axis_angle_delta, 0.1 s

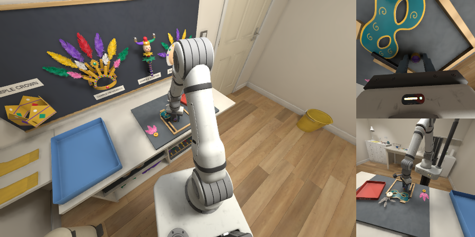R 538 21 33, 0 0 -100, -39 -92 0, 38. Camera -2 132 708, 62 -15 -77, -24 -97 0

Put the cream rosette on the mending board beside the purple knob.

position: -0.1 0.0 0.5
